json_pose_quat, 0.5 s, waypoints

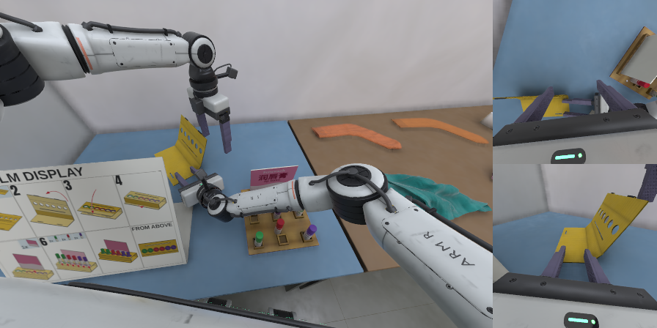R 496 290 21, 61 73 -31, 73 -67 -15, 47. L 560 172 140, 2 -2 -100, -60 -80 0, 109. Base. Head 8 48. Camera 146 10 499, 66 9 -74, 14 -99 0
{"right": {"position": [0.496, 0.290, 0.021], "rotation": [0.292, -0.757, -0.283, -0.511], "gripper": 0.047}, "left": {"position": [0.560, 0.172, 0.140], "rotation": [0.005, 0.948, -0.318, 0.010], "gripper": 0.109}, "base": [0.000, 0.000, 0.000], "head": [0.141, 0.838]}

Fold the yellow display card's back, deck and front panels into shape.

{"right": {"position": [0.496, 0.288, 0.009], "rotation": [0.298, -0.767, -0.282, -0.493]}, "left": {"position": [0.545, 0.202, 0.147], "rotation": [0.002, 0.991, -0.130, 0.000]}, "head": [0.139, 0.836]}
